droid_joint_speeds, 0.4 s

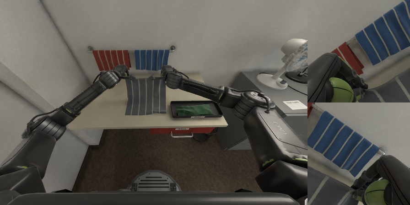R joints 75 26 -83 89 13 -60 81, 672 -60 960, 51 9 -86, 86 0 51, 0, tips 12 43 125, 21 52 126, 4 53 126, -13 47 122, -27 49 109. L joints 56 36 -53 93 15 -54 55, 673 171 963, 51 -9 -86, -86 0 -51, 0, tips 13 -43 124, 22 -49 125, 2 -48 125, -13 -47 122, -28 -49 109. Torso joints 392. Base. Head 0 49. Camera 102 0 1358, 66 0 -75, 0 -100 0

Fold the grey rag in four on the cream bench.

[0.00, -0.02, 0.00, -0.03, 0.00, 0.02, -0.01, 1.00, 0.000, 0.000, 0.000, 0.000, 0.000, 0.000, 0.000, 0.000, 0.000, 0.000, 0.000, 0.000, 0.000, 0.000, 0.000, 0.01, -0.01, 0.00, -0.03, 0.01, 0.02, -0.01, 1.00, 0.000, 0.000, 0.000, 0.000, 0.000, 0.000, 0.000, 0.000, 0.000, 0.000, 0.000, 0.000, 0.000, 0.000, 0.000, 0.000, 0.000, 0.000, 0.000, 0.00, 0.00]
